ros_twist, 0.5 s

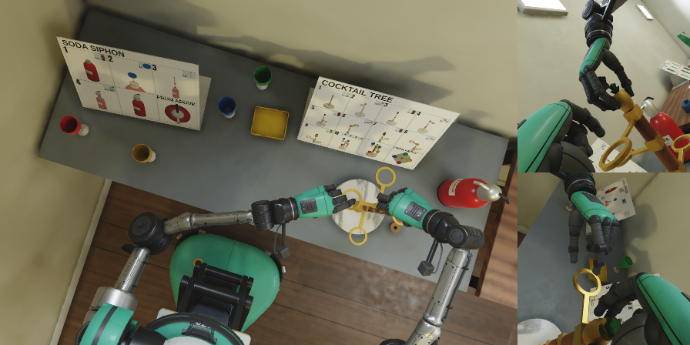R 539 -377 364, 1 -1 -100, 31 95 0, 31, tips 15 23 125, 24 69 125, 6 69 125, -10 40 66, -21 39 60. L 519 -255 323, 34 -62 -71, -35 61 -71, 40, tips 15 -9 124, 15 -84 125, 7 -44 74, -10 -40 66, -21 -39 59. Base. Camera 469 -32 1414, 6 1 -100, 29 -96 1

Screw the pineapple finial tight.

right_twist: {linear: {x: 0.001, y: -0.006, z: 0.001}, angular: {x: 0.01, y: 0.01, z: -1.63}}
right_gripper: {position: 0.009}
right_thumb: {thumb_x: 0.004, thumb_y: 0.025, thumb_z: -0.008}
right_index: {index_x: -0.002, index_y: -0.011, index_z: -0.006}
right_middle: {middle_x: 0.000, middle_y: -0.010, middle_z: -0.006}
right_ring: {ring_x: 0.000, ring_y: 0.000, ring_z: -0.005}
right_little: {little_x: 0.002, little_y: 0.000, little_z: -0.006}
left_twist: {linear: {x: -0.018, y: -0.004, z: -0.066}, angular: {x: 0.00, y: 0.00, z: 0.02}}
left_gripper: {position: 0.040}
left_thumb: {thumb_x: 0.000, thumb_y: 0.000, thumb_z: 0.000}
left_index: {index_x: 0.000, index_y: 0.000, index_z: 0.000}
left_middle: {middle_x: 0.000, middle_y: 0.000, middle_z: 0.000}
left_ring: {ring_x: 0.000, ring_y: 0.000, ring_z: 0.000}
left_little: {little_x: 0.000, little_y: 0.000, little_z: 0.000}
cmd_vel: {linear: {x: 0.000, y: 0.000}, angular: {z: 0.000}}
